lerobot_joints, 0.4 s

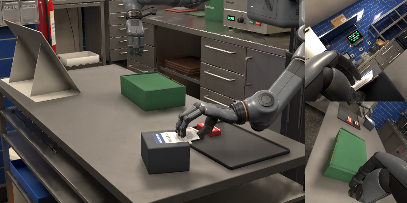R joints 38 60 -36 100 94 -68 -42, 575 -199 986, 0 0 -100, 25 97 0, 0, tips 17 38 124, 24 52 125, 6 51 125, -13 51 121. L joints 25 53 -36 36 13 36 51, 675 577 922, 69 -8 -72, -72 10 -69, 23, tips 17 -27 123, 25 -67 125, 6 -66 125, -14 -67 121. Torso joints 729. Base. Camera 1140 1725 1404, -29 -91 -30, -95 31 -1
{"right_j1.pos": 38.3, "right_j2.pos": 59.8, "right_j3.pos": -35.8, "right_j4.pos": 99.9, "right_j5.pos": 93.6, "right_j6.pos": -67.9, "right_j7.pos": -41.6, "right_grip.pos": 0, "right_thumb_x.pos": 16.9, "right_thumb_y.pos": 37.6, "right_thumb_z.pos": 123.7, "right_index_x.pos": 23.9, "right_index_y.pos": 51.5, "right_index_z.pos": 124.7, "right_middle_x.pos": 5.6, "right_middle_y.pos": 51.4, "right_middle_z.pos": 124.9, "right_ring_x.pos": -13.0, "right_ring_y.pos": 51.4, "right_ring_z.pos": 121.1, "left_j1.pos": 24.9, "left_j2.pos": 53.1, "left_j3.pos": -35.5, "left_j4.pos": 35.5, "left_j5.pos": 12.5, "left_j6.pos": 36.2, "left_j7.pos": 51.0, "left_grip.pos": 24, "left_thumb_x.pos": 16.6, "left_thumb_y.pos": -27.1, "left_thumb_z.pos": 123.4, "left_index_x.pos": 25.3, "left_index_y.pos": -67.1, "left_index_z.pos": 124.5, "left_middle_x.pos": 5.6, "left_middle_y.pos": -66.2, "left_middle_z.pos": 124.5, "left_ring_x.pos": -14.3, "left_ring_y.pos": -66.6, "left_ring_z.pos": 121.0, "t1.pos": 728.5, "forward.pos": 0.0, "left.pos": 0.0, "turn_left.pos": 0.0}

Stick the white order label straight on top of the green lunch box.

{"right_j1.pos": 38.2, "right_j2.pos": 59.8, "right_j3.pos": -35.8, "right_j4.pos": 100.0, "right_j5.pos": 93.6, "right_j6.pos": -67.8, "right_j7.pos": -41.6, "right_grip.pos": 0, "right_thumb_x.pos": 19.9, "right_thumb_y.pos": 62.2, "right_thumb_z.pos": 113.9, "right_index_x.pos": 22.9, "right_index_y.pos": 38.3, "right_index_z.pos": 119.1, "right_middle_x.pos": 5.6, "right_middle_y.pos": 44.4, "right_middle_z.pos": 120.9, "right_ring_x.pos": -13.3, "right_ring_y.pos": 51.2, "right_ring_z.pos": 121.2, "left_j1.pos": 23.5, "left_j2.pos": 53.8, "left_j3.pos": -34.5, "left_j4.pos": 37.6, "left_j5.pos": 12.4, "left_j6.pos": 35.5, "left_j7.pos": 50.8, "left_grip.pos": 12, "left_thumb_x.pos": 16.6, "left_thumb_y.pos": -31.2, "left_thumb_z.pos": 123.3, "left_index_x.pos": 25.2, "left_index_y.pos": -60.1, "left_index_z.pos": 124.6, "left_middle_x.pos": 5.6, "left_middle_y.pos": -58.6, "left_middle_z.pos": 124.6, "left_ring_x.pos": -14.1, "left_ring_y.pos": -59.0, "left_ring_z.pos": 121.0, "t1.pos": 728.5, "forward.pos": 0.0, "left.pos": 0.0, "turn_left.pos": 0.0}
